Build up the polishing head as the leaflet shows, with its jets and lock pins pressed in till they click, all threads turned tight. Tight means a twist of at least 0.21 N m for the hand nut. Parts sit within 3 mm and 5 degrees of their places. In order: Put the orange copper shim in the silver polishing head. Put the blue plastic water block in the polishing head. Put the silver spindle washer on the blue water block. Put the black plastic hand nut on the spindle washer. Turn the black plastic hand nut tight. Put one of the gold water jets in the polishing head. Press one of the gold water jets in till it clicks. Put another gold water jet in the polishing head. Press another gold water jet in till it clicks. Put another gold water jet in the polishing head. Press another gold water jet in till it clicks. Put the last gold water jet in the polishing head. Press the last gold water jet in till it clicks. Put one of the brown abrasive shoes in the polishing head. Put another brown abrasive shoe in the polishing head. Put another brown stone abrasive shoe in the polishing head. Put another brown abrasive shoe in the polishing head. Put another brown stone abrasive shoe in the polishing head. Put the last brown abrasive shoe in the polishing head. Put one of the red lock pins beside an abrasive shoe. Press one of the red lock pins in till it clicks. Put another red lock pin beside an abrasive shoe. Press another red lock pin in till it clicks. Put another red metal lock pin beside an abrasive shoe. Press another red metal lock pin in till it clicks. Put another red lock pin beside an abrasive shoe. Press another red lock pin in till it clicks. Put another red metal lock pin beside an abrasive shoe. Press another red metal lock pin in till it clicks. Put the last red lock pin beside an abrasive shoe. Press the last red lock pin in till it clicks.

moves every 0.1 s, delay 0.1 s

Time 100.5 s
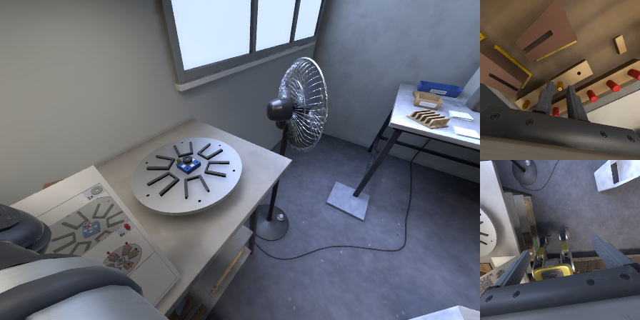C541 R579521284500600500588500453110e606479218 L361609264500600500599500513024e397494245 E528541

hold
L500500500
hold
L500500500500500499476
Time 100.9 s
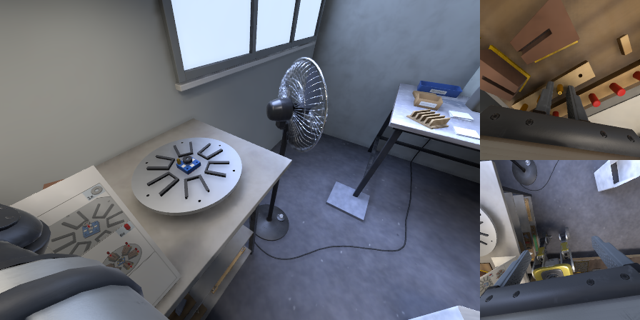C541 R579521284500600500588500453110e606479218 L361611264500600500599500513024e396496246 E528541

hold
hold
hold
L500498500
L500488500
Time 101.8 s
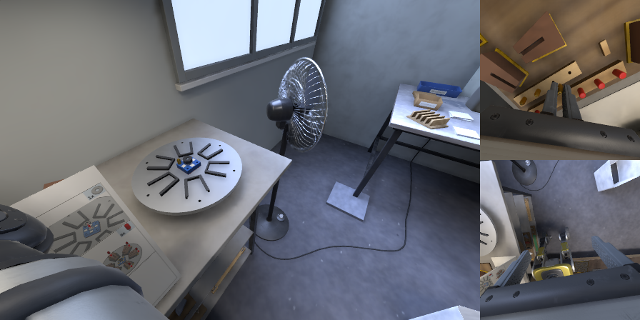C541 R579521284500600500588500453110e606479218 L366601269500600500599500513010e400489246 E528541

L550490545500500500500
L552495546
L553496546
L553496546
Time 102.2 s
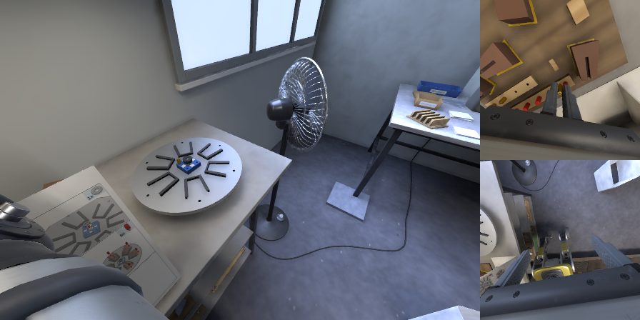C541 R579521284500600500588500453110e606479218 L391596290500600500599501513010e413477267 E528541

L552496546
L553496546e523495532
L553496546e517499525
L552495547e514501522
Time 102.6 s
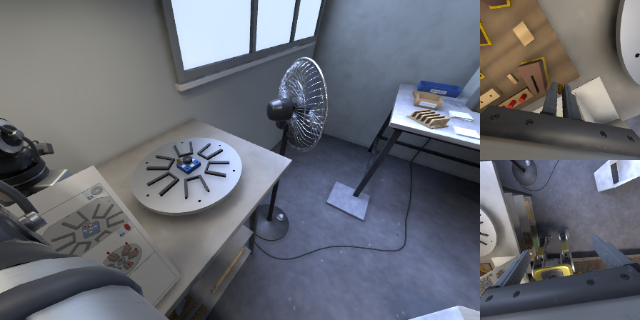C541 R579521284500600500588500453110e606479218 L411595307500600499599501512010e421474279 E528541

L552495548e515504524
L552495548e514506525
L553495548e508511525
L553495548501500499500e501516525
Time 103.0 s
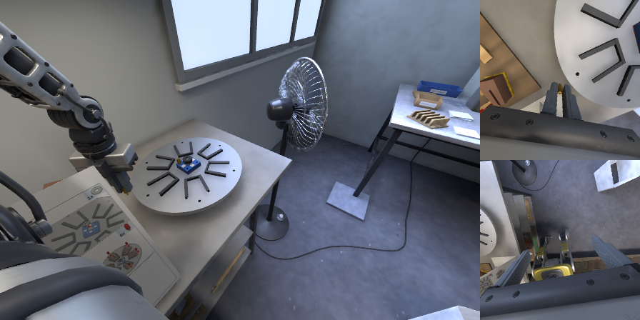C541 R579521284500600500588500453110e606479218 L434593327499600499599501512010e428475290 E528541

L551495548e498522527
L548497546e497527529
L544500541e498530529
L533507531e498529525
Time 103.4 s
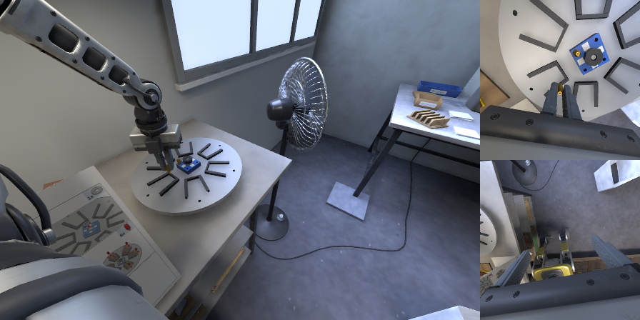C541 R579521284500600500588500453110e606479218 L458592348500600499599500512010e429488306 E528541

L520512521e499525520
L509509511e499515511
L502503504
L500500501
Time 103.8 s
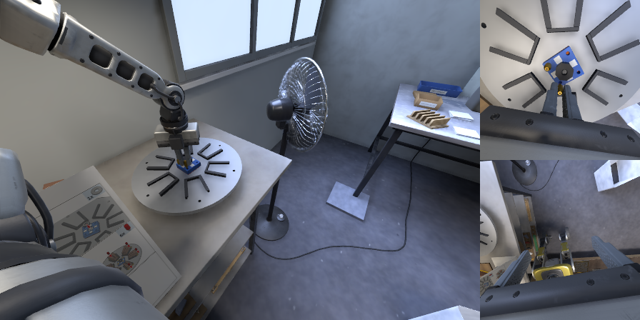C541 R579521284500600500588500453110e606479218 L464596354500600500599500512010e429495311 E528541

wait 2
L500501500
L500503500
L500506500
L500509500
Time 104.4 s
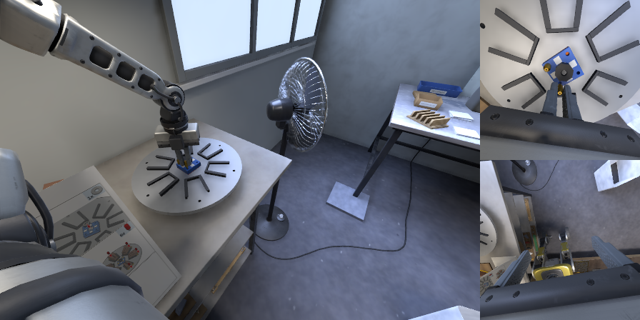C541 R579521284500600500588500453110e606479218 L464597354500600500599500512010e429495311 E528541

hold
L500502500
hold
hold
L500501500
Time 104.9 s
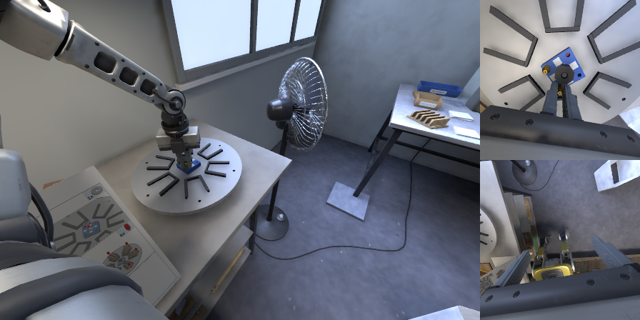C541 R579521284500600500588500453110e606479218 L464599354500600500599500512010e430496313 E528541

L500502500500500500511
L500502500
hold
hold
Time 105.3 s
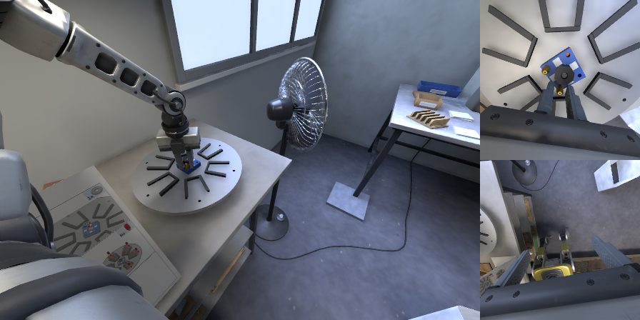C541 R579521284500600500588500453110e606479218 L464600354500600500599500512021e430496313 E528541

L500498500
L500491500
L500485500
L500488500
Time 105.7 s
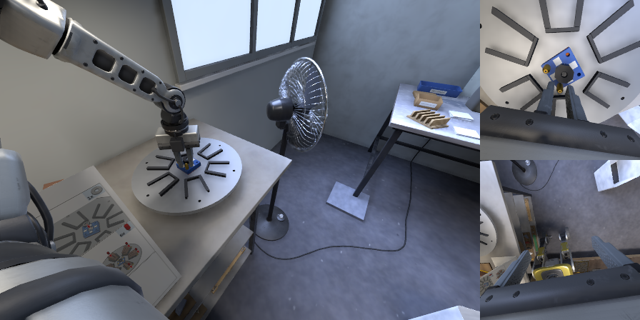C541 R579521284500600500588500453110e606479218 L464597354500600500599500512021e430495312 E528541

hold
L500499500
L500500500500500500479
hold
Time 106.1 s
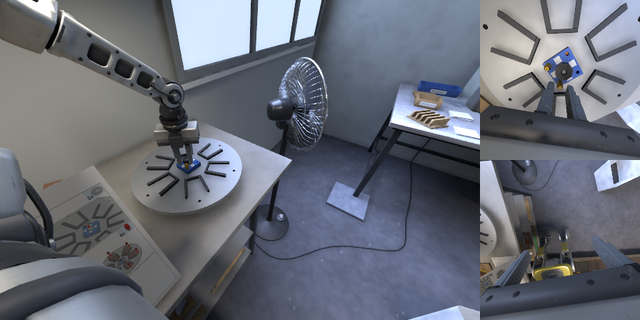C541 R579521284500600500588500453110e606479218 L464595354500600500599500512021e429494311 E528541

hold
hold
L500501500
L500506500
L500511500
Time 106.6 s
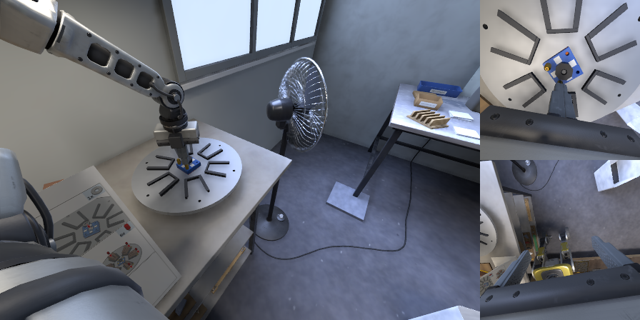C541 R579521284500600500588500453110e606479218 L464595354500600500599500512000e429494311 E528541

L500514500
L499519500
L499519499
hold
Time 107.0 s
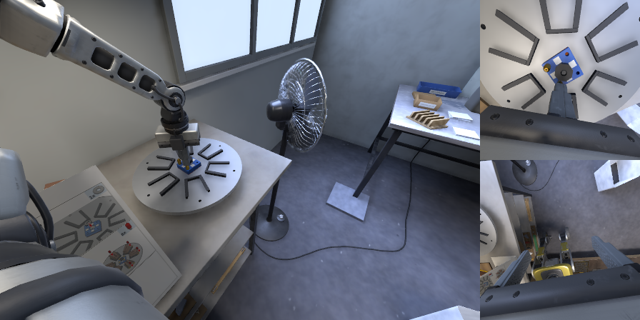C541 R579521284500600501588500453110e606479219 L464596355500600502599500512000e430495313 E528541

hold
hold
L499508500
L496497498498501500500
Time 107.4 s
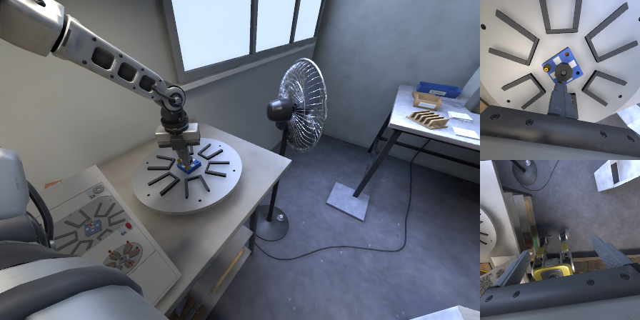C541 R579521284500600500588500453110e606479218 L464596355500600501599500512000e429495312 E528541

L481485489499505500500
L464477478500510500510
L452484469500516500507
L446497465500521500500
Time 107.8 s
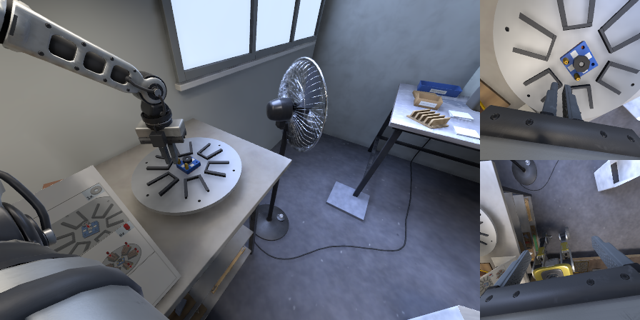C541 R579521284500600500588500453110e606479218 L453590348500600500600500501008e421492304 E528541

L445504464500522500504e465499454
L444505463499521500506e477494456
L444504463499521501500
L444505462500521501500
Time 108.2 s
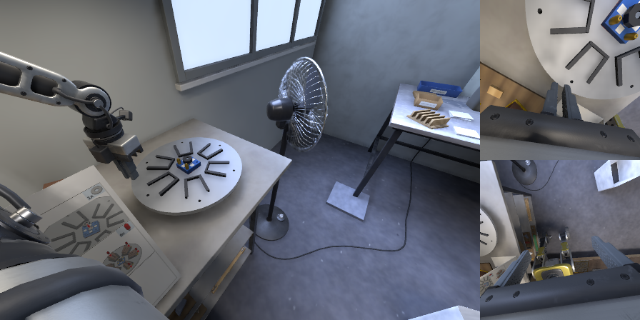C541 R579521284500600500588500453110e606479218 L429591332501600500595499470010e405491284 E528541

L445505460500521501500
L446504458500520500504
L448504456499520500500
L449505455499521501503
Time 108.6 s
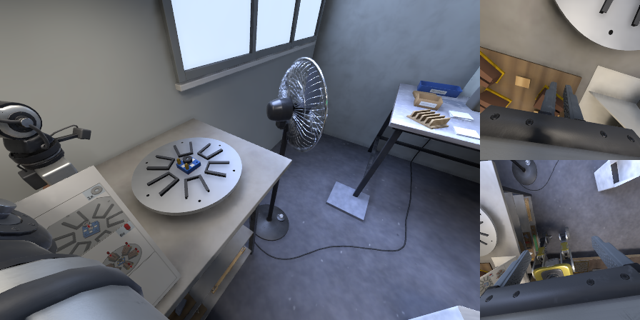C541 R579521284500600500588500453110e606479218 L406593314501600500582499442014e400489264 E528541

L451505453500521501500
L453504453500520501500
L459504455500518501500
L465504458499517500500e510489493
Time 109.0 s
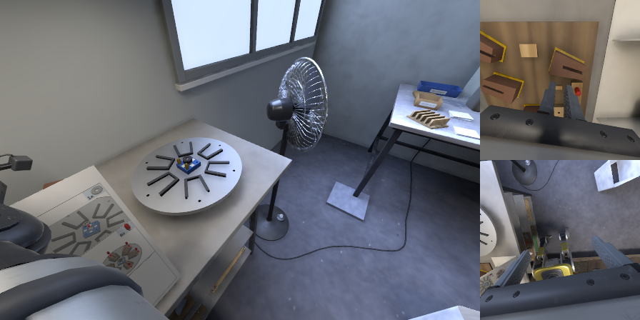C541 R579521284500600500588500453110e606479218 L385595294500600501560500420017e399491245 E528541

L466504459499517500505e514477518
L463503457500518501500e510483517
L461504454500519501500e502497502
L459505451500522501500e495509489
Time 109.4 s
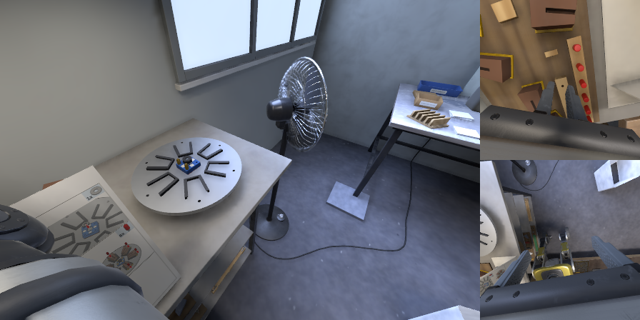C541 R579521284500600500588500453110e606479218 L368597272500600500535500406022e403486245 E528541

L463509453500522500500e491516483
L472515464500515500500
L483518478499507500503
L492512490499503500500
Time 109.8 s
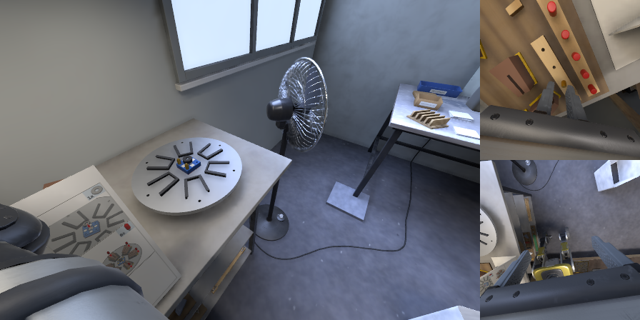C541 R579521284500600500588500453110e606479218 L355603256501600500514500401022e399494238 E528541

L498505498
hold
hold
hold
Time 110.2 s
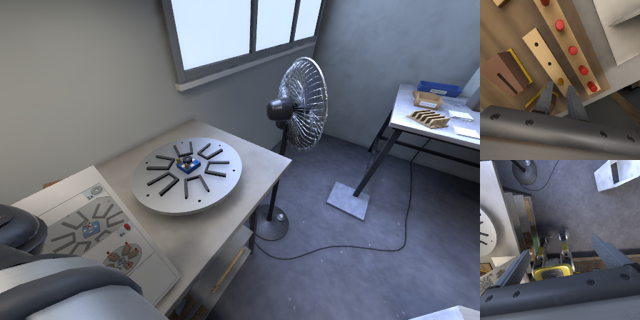C541 R579521284500600500588500453110e606479218 L355604256500600500513500401025e398495238 E528541

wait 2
L500507500
L501514499
L501517499
L500515500
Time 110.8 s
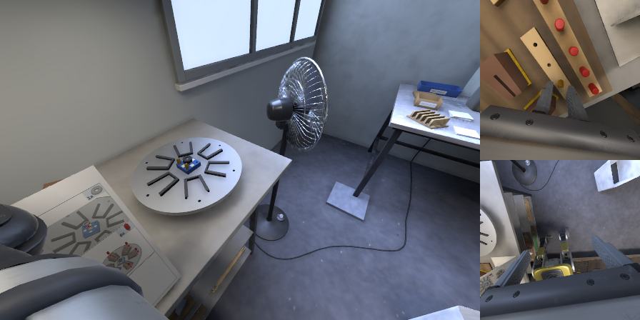C541 R579521284500600500588500453110e606479218 L355607256501600500513500401025e397497238 E528541

L500508500
L500502500
hold
hold
L500500500500500500475
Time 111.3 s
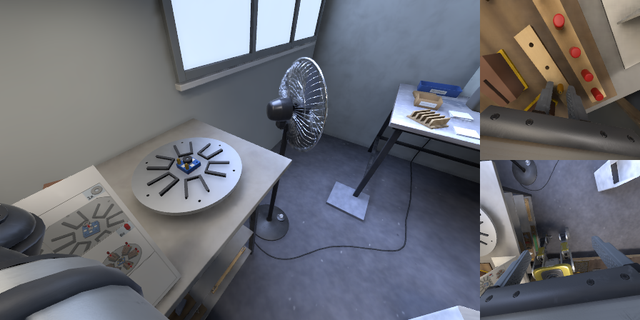C541 R579521284500600500588500453110e606479218 L355611255500600500513500401025e395499238 E528541

hold
hold
hold
L500494500
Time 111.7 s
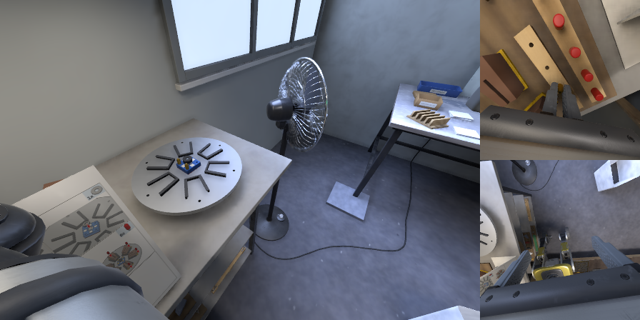C541 R579521284500600500588500453110e606479218 L355611255500600500513500401010e395499238 E528541

L500483500
L508473509
L521469526
L532474541
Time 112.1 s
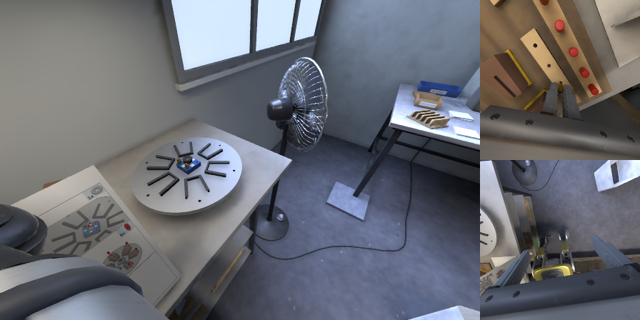C541 R579521284500600500588500453110e606479218 L356604257500600500513500401010e398494238 E528541

L539484549
L542491552e513479539
L543494554
L543495554
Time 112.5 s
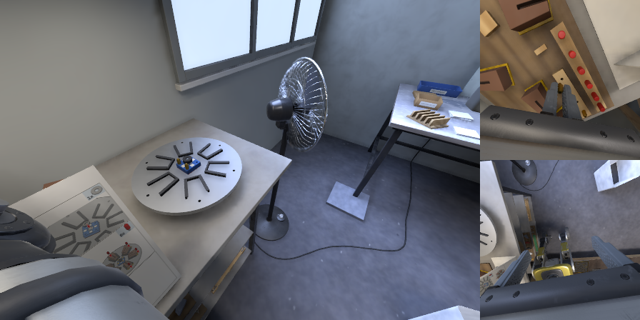C541 R579521284500600500588500453110e606479218 L374596280500600499513499401010e407481257 E528541

L544495553
L545495552
L546495551
L548494550e524494536
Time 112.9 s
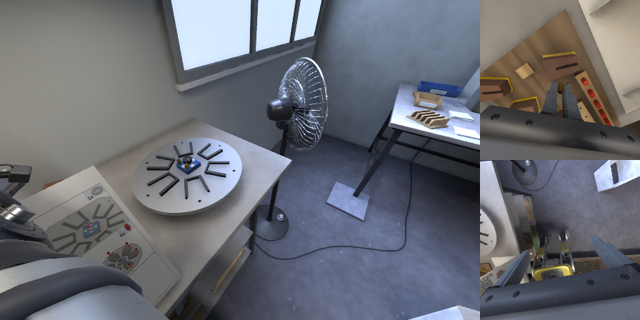C541 R579521284500600500588500453110e606479218 L394594303500600499513499401010e415477273 E528541

L549494549e526495534
L551494547e519499526
L552494545e510503519
L553493544e504507518
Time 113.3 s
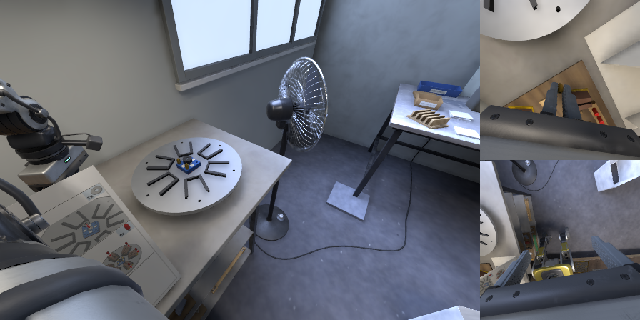C541 R579521284500600500588500453110e606479218 L413592321500600499512499401010e422476284 E528541

L554493543e500511519
L555493542e498516522
L556493541e498520525
L556493540e500524529
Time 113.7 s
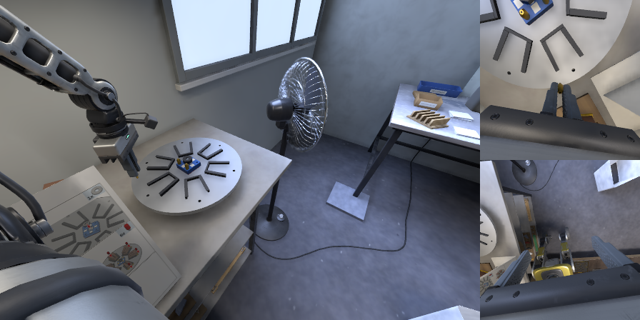C541 R579521284500600500588500453110e606479218 L437589339500600499512499401010e424480294 E528541

L556494540501500500500e505527532
L552499536e511528533
L543506530e515525530
L531514522e515522524
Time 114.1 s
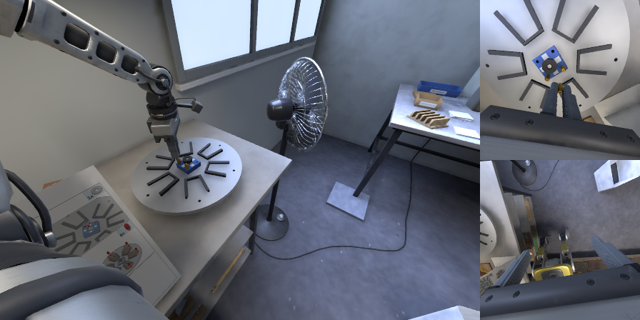C541 R579521284500600500588500453110e606479218 L463588357499600499512499401010e429494311 E528541

L518521514
L508520507
L503510503
L501503501
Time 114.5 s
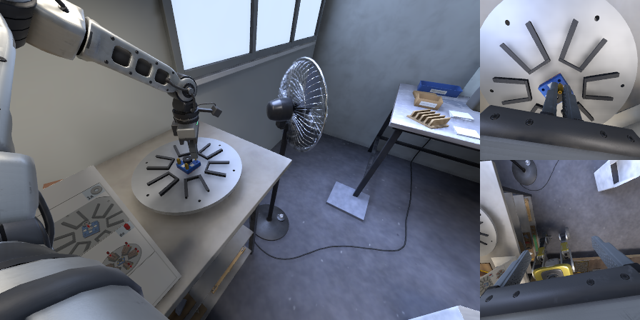C541 R579521284500600500588500453110e606479218 L470595362500600500512500401010e433499316 E528541

hold
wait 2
L499500500
L499502501
L499506501
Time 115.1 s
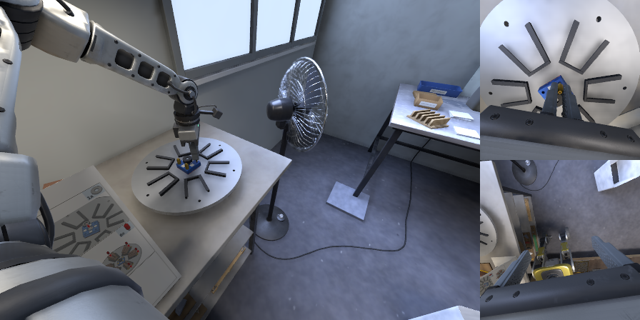C541 R579521284500600500588500453110e606479218 L470596362500600500512500401010e434499316 E528541

L500509500
hold
L500502500
hold
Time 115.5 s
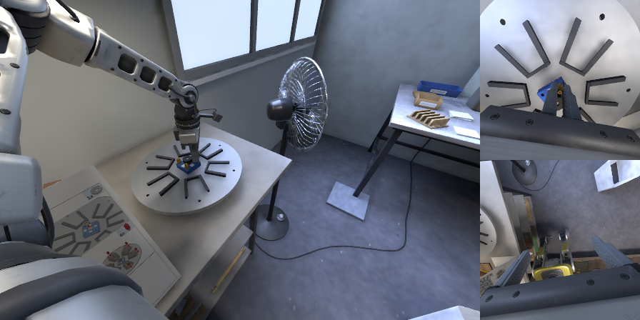C541 R579521284500600500588500453110e606479218 L470599362500600500512500401010e434500317 E528541

hold
L500501500
L500502500500500500511
hold
hold
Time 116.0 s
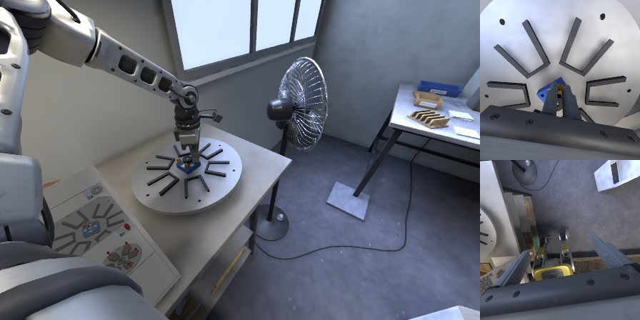C541 R579521284500600500588500453110e606479218 L470599362500600500512500401021e434501317 E528541

hold
L500499500
L500492500
L500485500
L500488500
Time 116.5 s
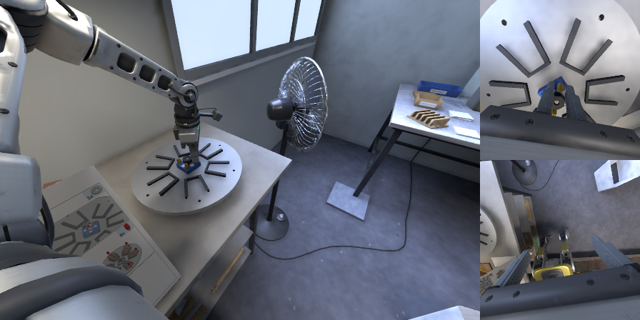C541 R579521284500600500588500453110e606479218 L470597362500600500512500401021e434500317 E528541

hold
L500500500
L500500500500500500479
hold
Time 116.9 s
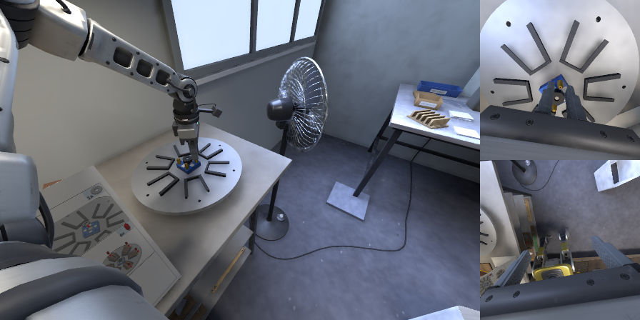C541 R579521284500600500588500453110e606479218 L470595362500600500512500401021e433499316 E528541

hold
hold
L500501500
L500506500
L500512500
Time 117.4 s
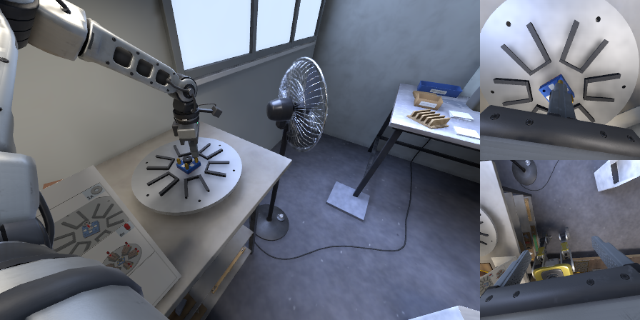C541 R579521284500600500588500453110e606479218 L470595362500600500512500401000e433499316 E528541

L500514500
L499519500
L499519500
hold
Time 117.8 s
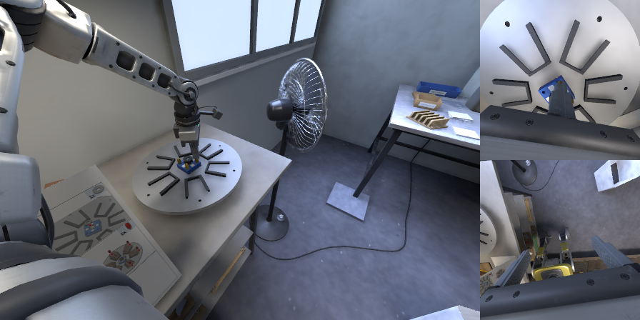C541 R579521284500600501588500453110e606479219 L470596363500600501512501401000e434500318 E528541

hold
hold
L499508500
L496496499
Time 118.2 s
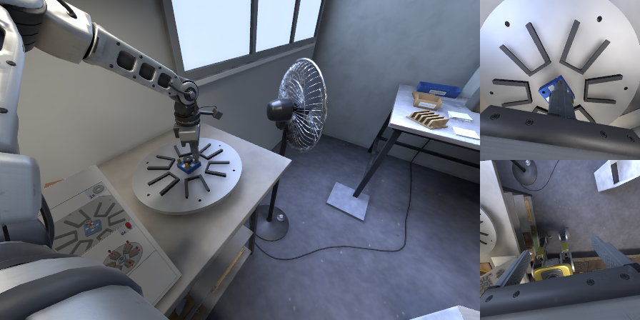C541 R579521284500600501588500453110e606479219 L470596363500600501512501401000e434500318 E528541

L479485493499496500500
L460476486500491499510
L446483481501486499507
L440496479500483500500
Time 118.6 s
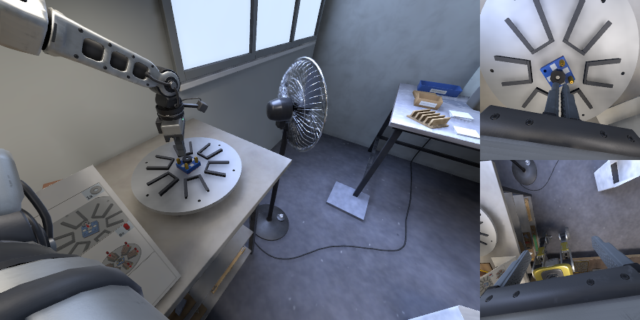C541 R579520284500600500588500453110e606479218 L458589358501600500521500402010e425497310 E528541

L437503478499482501500e465498466
L437504478499483501505e472496466
L437504477500484501500e478494467
L437504476500483501504e484492469
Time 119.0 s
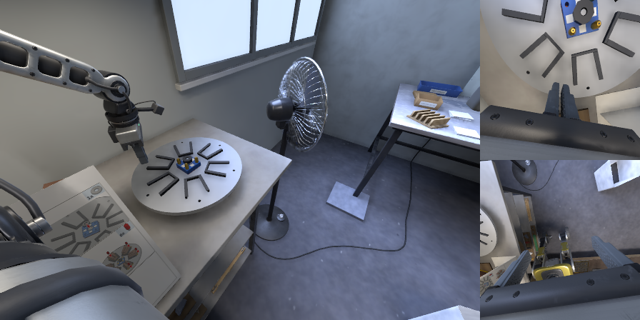C541 R579521284500600500588500453110e606479218 L431590349501600500546500411008e409496295 E528541

L437504473500483501500e490490471
L438504470500483501503
L441504466500482501500
L444504462499482500500
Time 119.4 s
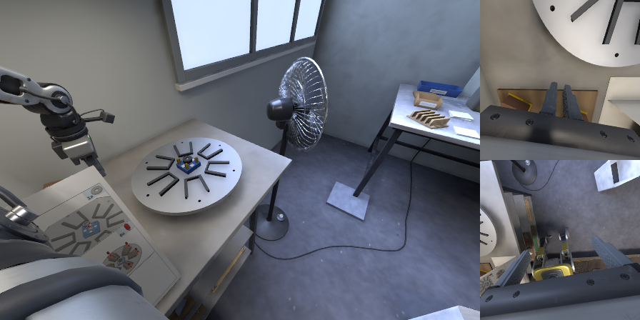C541 R579521284500600500588500453110e606479218 L401592334500600500570500428012e402492278 E528541

L448504458499482500500
L451504454500482501504
L456504450500482501500
L459504447499482501500
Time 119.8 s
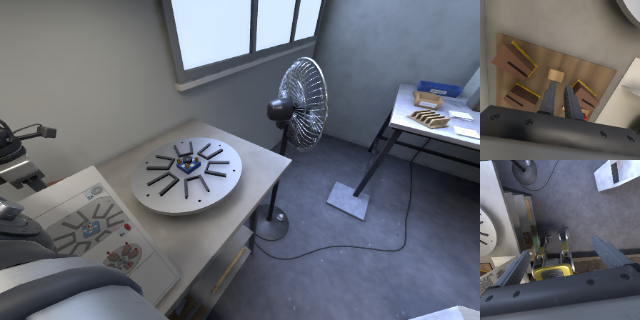C541 R579521284500600500588500453110e606479218 L382594317501600501585500447016e400490269 E528541

L463504444499483501500
L467503441499483500504
L471503440500483500500
L473504439500483500500
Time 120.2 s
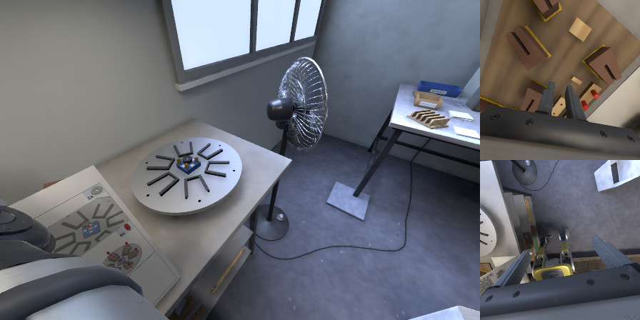C541 R579521284500600500588500453110e606479218 L365596289501600501597500475020e400489252 E528541

L474504438499484500500
L474504438499484500505e501503480
L474506439499482501500e500502492
L475508443499482501500e496507495
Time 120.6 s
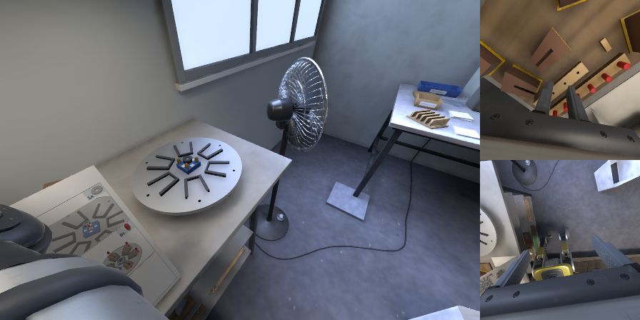C541 R579521284500600500588500453110e606479218 L356598265501600500600499497025e400490243 E528541

L481513455500488500500e493513491
L487517470500494500500e492516490
L493513486e494512494
L498505496
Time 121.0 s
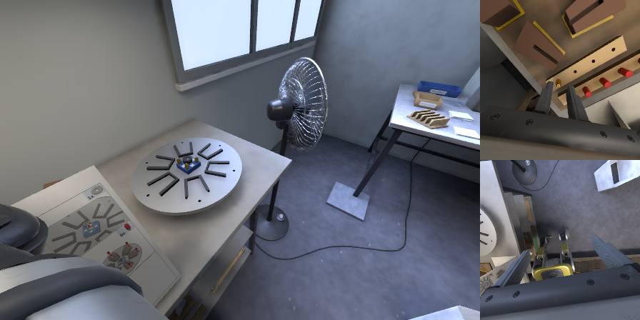C541 R579521284500600500588500453110e606479218 L348604247501600500599499513025e397497239 E528541

hold
hold
hold
L503494501
